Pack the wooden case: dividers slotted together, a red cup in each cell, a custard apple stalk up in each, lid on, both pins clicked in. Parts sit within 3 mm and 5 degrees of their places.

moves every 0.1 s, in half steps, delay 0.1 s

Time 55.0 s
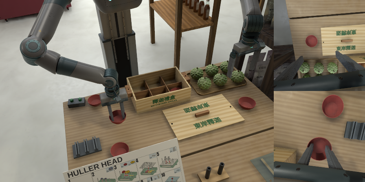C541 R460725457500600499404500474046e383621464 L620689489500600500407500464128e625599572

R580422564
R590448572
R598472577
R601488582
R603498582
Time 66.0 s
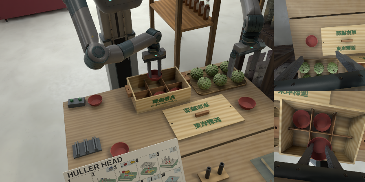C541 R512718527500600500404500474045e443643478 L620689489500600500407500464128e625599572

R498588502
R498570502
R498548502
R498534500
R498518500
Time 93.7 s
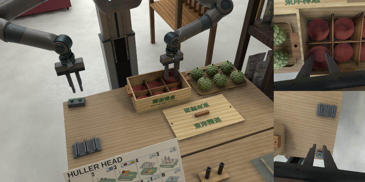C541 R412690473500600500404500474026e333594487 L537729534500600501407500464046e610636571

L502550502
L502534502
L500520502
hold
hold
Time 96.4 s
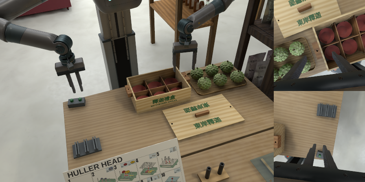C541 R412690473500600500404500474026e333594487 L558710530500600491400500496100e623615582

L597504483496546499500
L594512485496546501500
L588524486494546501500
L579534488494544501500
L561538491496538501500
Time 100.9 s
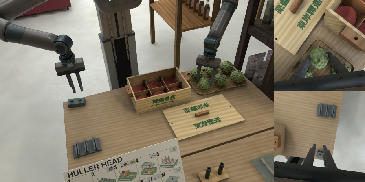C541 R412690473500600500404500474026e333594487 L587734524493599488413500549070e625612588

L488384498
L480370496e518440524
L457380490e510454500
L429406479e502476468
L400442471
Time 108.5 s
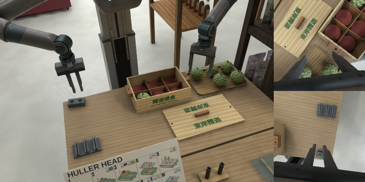C541 R412690473500600500404500474026e333594487 L579711521493599488413500550100e627604587

L631510541
L629516540
L619522538
L592530529
L561530520
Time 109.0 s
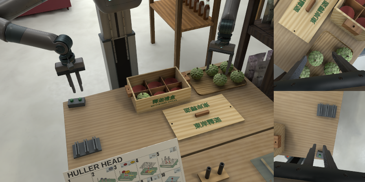C541 R412690473500600500404500474026e333594487 L606715529493599488413500550100e629597602

L531522510
hold
hold
hold
hold
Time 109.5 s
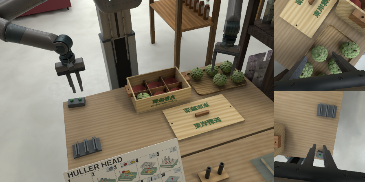C541 R412690473500600500404500474026e333594487 L612719530493599488413500550100e629598603

hold
L498498502
L496498501
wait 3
L500514500
L500534498e497516471
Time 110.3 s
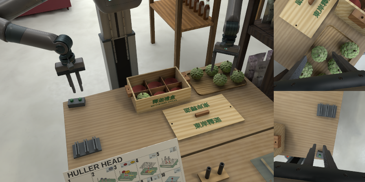C541 R412690473500600500404500474026e333594487 L612719530493599488413500550100e629598603

L500558498500502500500
L500568498
L500568500
L500554502
L500534502
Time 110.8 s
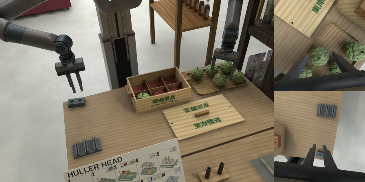C541 R412690473500600500404500474026e333594487 L612730530493599488414500550100e628603597

hold
hold
hold
L498498502500500500471
hold
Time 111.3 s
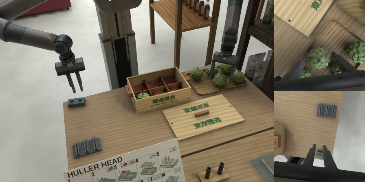C541 R412690473500600500404500474026e333594487 L612735530493599488414500550100e627606596

hold
hold
hold
hold
hold
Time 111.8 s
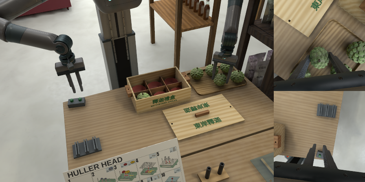C541 R412690473500600500404500474026e333594487 L612735530493599488414500550073e627606596

hold
L500498502500500500497
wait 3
L500490502
L500476502500500500497
L498446500
L496414499
L487386495
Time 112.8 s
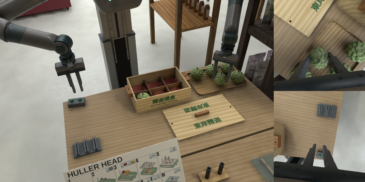C541 R412690473500600500404500474026e333594487 L612732530493599488414500550069e628604597

L475374493
L450386487e507458518
L421414477e504476491
L394446470e501496462
L378468465
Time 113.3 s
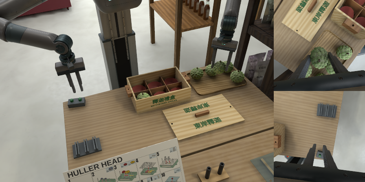C541 R412690473500600500404500474026e333594487 L605709528493599488414500550069e630594604

L373480462500500500497
L373486462500498500496
L372490464500498500508
L370494464500500502508e479538403
L370496464e473538395
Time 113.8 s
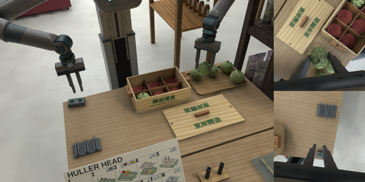C541 R412690473500600500404500474026e333594487 L579704520494599488413500550067e628600589

L373498462
L373498462
L373500462
L372500464
L372498464e433548390
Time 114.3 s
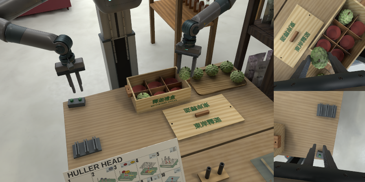C541 R412690473500600500404500474026e333594487 L551705511493599488413500550067e621609567

L374498464e425544390
L376500465e422540396
L394500470e427534413
L419498477e443526436
L452496487e464516463
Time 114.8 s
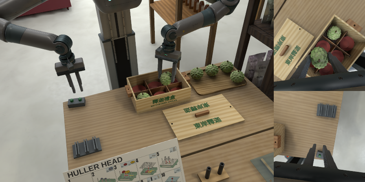C541 R412690473500600500404500474026e333594487 L525705503493599488413500550067e605619544

L476496496e483508483
Le493502493
hold
hold
hold
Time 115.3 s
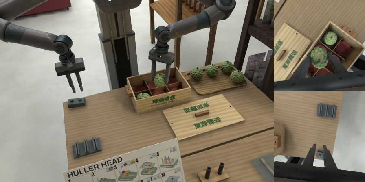C541 R412690473500600500404500474026e333594487 L518705501493599488413500550067e601621539

hold
hold
L504498503
hold
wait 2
L502496502
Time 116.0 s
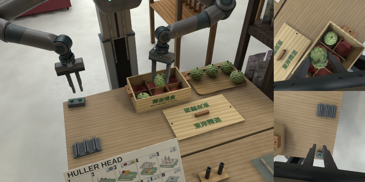C541 R412690473500600500404500474026e333594487 L519705501493599488413500550067e601621540

hold
L502498502
L501508504
L501524504
L501552504
L502578502
L501596504498498500500e477548512
L501600504
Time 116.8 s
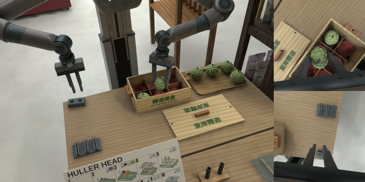C541 R412690473500600500404500474026e333594487 L519713501493599488413500550067e600625541

L500586502
L500566502
L500546502
L502530502500500500500
L502516502
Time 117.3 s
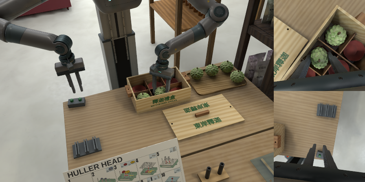C541 R412690473500600500404500474026e333594487 L519731501493599487413500549067e595634544

hold
hold
hold
L499498504500500500518
hold
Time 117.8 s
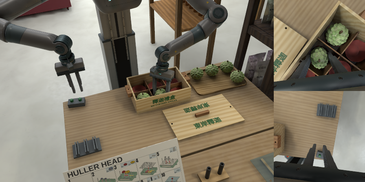C541 R412690473500600500404500474026e333594487 L519733501493599488413500549067e595635544

hold
L502500502
L502496502
L504482503
L503460505
L503424505
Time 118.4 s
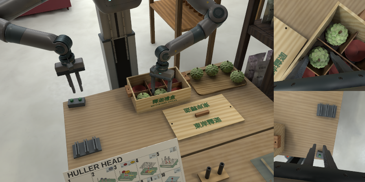C541 R412690473500600500404500474026e333594487 L519732502493599488413500549085e595635544

L503394505e526444482
L509374506
L525374509
L561410520500496500500
L598450530500494500515
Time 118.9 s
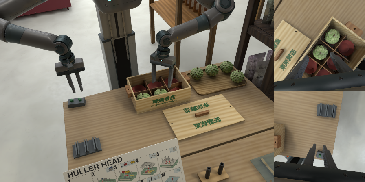C541 R412690473500600500404500474026e333594487 L521709502493599487413500549085e601624542

L627488538500492500500e580450594
L637502540500492500500
L639510540502492500500
L637510542502492500500
L637510540500492500500
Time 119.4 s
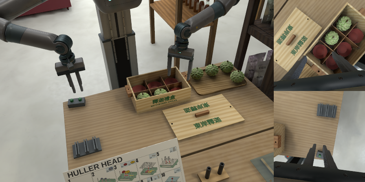C541 R412690473500600500404500474026e333594487 L548707510494599487410500544100e617613561

L637510540500492500500
L637510540500492498500e537454598
L635510539500490498500e530454591
L635508539500490498500e523458586
L635510539500490500500e519462585
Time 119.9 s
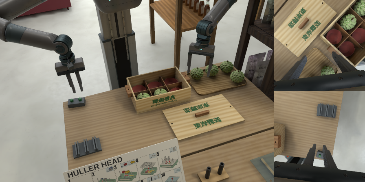C541 R412690473500600500404500474026e333594487 L577709518495599487408500539100e627604584

L637510540500492500500e513466574
L635510539498492500500
L635508539498492498500
L635508539500492498500
L635508539500492498500
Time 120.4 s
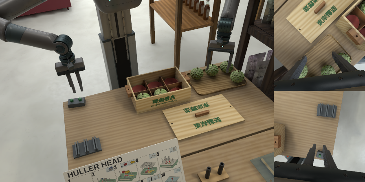C541 R412690473500600500404500474026e333594487 L606711526495599486406500533100e630597601

L635510537500492500500
L631516539500492500500
L622522535500492500500
L595528528500492498500
L564528518
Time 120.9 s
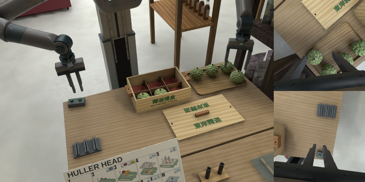C541 R412690473500600500404500474026e333594487 L634715534495599487404499527100e630595608

L531522510
Le500502490
hold
hold
hold
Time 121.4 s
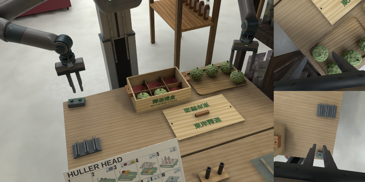C541 R412690473500600500404500474026e333594487 L641719535496599487403500526100e629596607

L496514501
L494532501
L492558501
L494570499
L496568499
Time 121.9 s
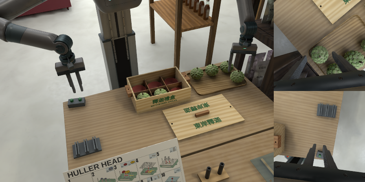C541 R412690473500600500404500474026e333594487 L640725535496599487403500526100e629598605

L498556500
L498532502
L499514504
L500502502498500500500
hold
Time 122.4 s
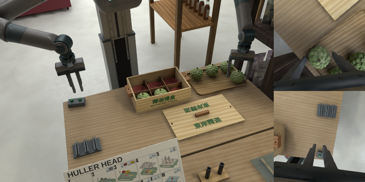C541 R412690473500600500404500474026e333594487 L639735535496599487403500526100e628605600

hold
L498498500500500500471
hold
hold
L498496502
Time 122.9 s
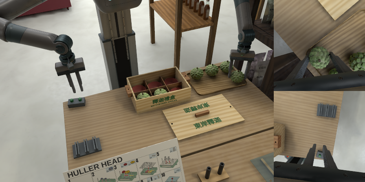C541 R412690473500600500404500474026e333594487 L639735535496599486403500526079e628605600

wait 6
L498496502
hold
hold
L498496500500500500497
L498494500500500500496
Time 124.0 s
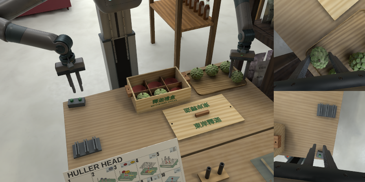C541 R412690473500600500404500474026e333594487 L639735535496599486403500526072e628605600

L498494500500500500508
L498496502500500500508
L498488502
L498472502e505480505
L498442502498498498500
L496410499498494500500
